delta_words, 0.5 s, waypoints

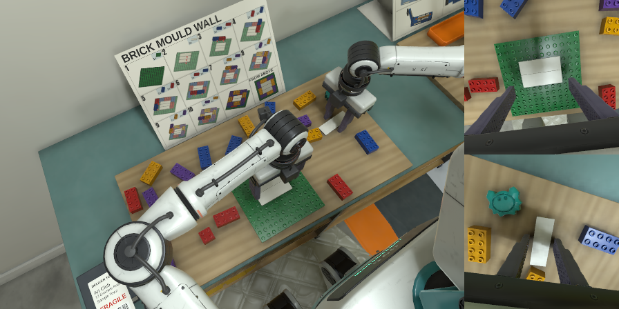R 247 802 475, 0 100 0, 59 0 -81, 45. L 59 733 264, 0 100 1, 87 0 49, 100. Base. Camera 834, -6 90 43, 100 6 0

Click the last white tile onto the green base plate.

R up 2 close 45 B500500500
